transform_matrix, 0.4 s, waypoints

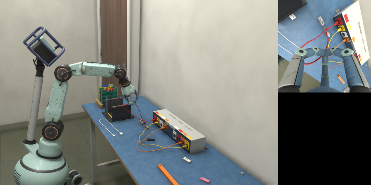R 461 -236 999, 36 -12 -93, 17 -97 19, 0, tips 0 -7 134, 5 3 134, -6 5 134. Base. Camera -594 -1482 1669, 62 71 -34, 75 -66 2
matrix: 0.917 0.172 0.359 0.461 0.227 -0.967 -0.116 -0.236 0.327 0.188 -0.926 0.999; gripper: 0.000; thumb: 0.000 -0.007 0.134; index: 0.005 0.003 0.134; middle: -0.006 0.005 0.134
base: 0.000 0.000 0.000

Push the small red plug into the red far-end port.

matrix: 0.953 0.029 0.301 0.441 0.079 -0.984 -0.157 -0.239 0.292 0.173 -0.941 1.044; thumb: 0.000 0.003 0.127; index: -0.008 -0.004 0.124; middle: 0.006 -0.004 0.124
